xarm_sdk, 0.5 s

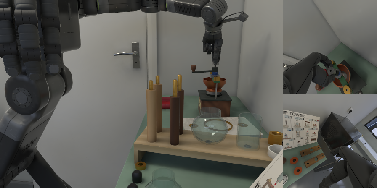R 288 -501 348, 0 0 -100, 50 -87 0, 96, tips 15 -12 123, 21 106 124, 4 106 125, -13 107 122, -28 104 102. L 587 279 237, 0 0 -100, -14 -99 0, 20, tips 15 -29 124, 23 -65 125, 7 -64 125, -10 -43 56, -22 -42 51. Base. Camera 440 -759 377, -15 95 -26, 99 15 -3
right.set_servo_cartesian([288.3, -500.8, 348.0, -179.8, 0.1, 30.1])
right.set_gripper_position(850)
right.move_thumb(15.0, -12.0, 123.1)
right.move_index(21.1, 105.6, 124.2)
right.move_middle(4.0, 106.3, 125.3)
right.move_ring(-12.5, 106.7, 121.6)
right.move_little(-28.1, 104.4, 102.2)
left.set_servo_cartesian([587.4, 278.8, 236.6, -180.0, 0.1, -7.8])
left.set_gripper_position(178)
left.move_thumb(14.9, -29.3, 123.8)
left.move_index(23.5, -64.5, 125.2)
left.move_middle(6.6, -64.3, 124.9)
left.move_ring(-10.0, -42.9, 56.0)
left.move_little(-21.7, -41.7, 51.1)
base.move(0.0, 0.0, 0.0)

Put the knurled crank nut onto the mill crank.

right.set_servo_cartesian([288.5, -501.2, 347.8, -179.8, 0.1, 30.1])
left.set_servo_cartesian([588.1, 278.9, 228.2, -179.9, 0.1, 11.1])
left.set_gripper_position(41)
left.move_thumb(16.8, -48.4, 117.8)
left.move_index(22.1, -54.1, 122.0)
left.move_middle(6.2, -55.2, 120.9)
left.move_ring(-10.4, -42.5, 55.9)
left.move_little(-21.1, -40.9, 51.8)
